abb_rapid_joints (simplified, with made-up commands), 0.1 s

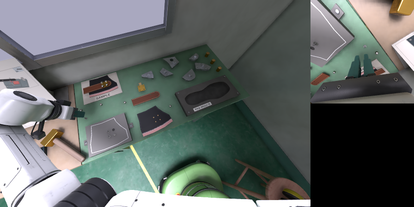R joints -78 66 71 49 -71 -82 64, 769 455 75, 17 -11 -98, 51 86 -1, 14. Torso joints 455. Base. Head -22 67. Camera 496 173 552, 36 -15 -92, -38 -93 0
MoveAbsJ [-78.0,66.0,71.2,48.8,-70.9,-82.4,64.0], v10, fine, tool0;
g_MoveTo 13.8;
Set_torso [455.0];
Set_base [0.0,0.0,0.0];
Set_head [-22.1,67.0];

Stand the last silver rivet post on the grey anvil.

MoveAbsJ [-74.8,65.8,70.1,42.1,-70.6,-79.7,67.4], v300, fine, tool0;
Set_base [0.0,-0.1,0.0];
Set_head [-22.0,66.9];
